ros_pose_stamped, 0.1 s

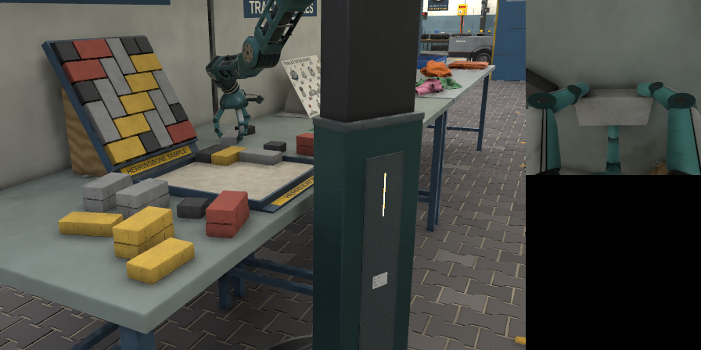R 596 -54 29, 0 0 -100, -35 94 0, 83, tips 0 -50 153, 42 24 152, -43 25 152. Base. Camera -945 791 414, 81 -50 -29, -53 -85 -2
pose: {position: {x: 0.5959, y: -0.0541, z: 0.0288}, orientation: {x: 0.179, y: -0.984, z: 0.000, w: 0.002}}
gripper: {position: 0.0827}
thumb: {thumb_x: 0.0000, thumb_y: -0.0504, thumb_z: 0.1526}
index: {index_x: 0.0421, index_y: 0.0243, index_z: 0.1521}
middle: {middle_x: -0.0433, middle_y: 0.0250, middle_z: 0.1521}
base: {forward: 0.0000, left: 0.0000, turn_left: 0.000}

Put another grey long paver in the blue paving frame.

pose: {position: {x: 0.5952, y: -0.0541, z: 0.0291}, orientation: {x: 0.179, y: -0.984, z: 0.000, w: 0.002}}
gripper: {position: 0.0688}
thumb: {thumb_x: 0.0000, thumb_y: -0.0391, thumb_z: 0.1526}
index: {index_x: 0.0320, index_y: 0.0185, index_z: 0.1526}
middle: {middle_x: -0.0435, middle_y: 0.0251, middle_z: 0.1526}
base: {forward: -0.0002, left: 0.0000, turn_left: 0.000}
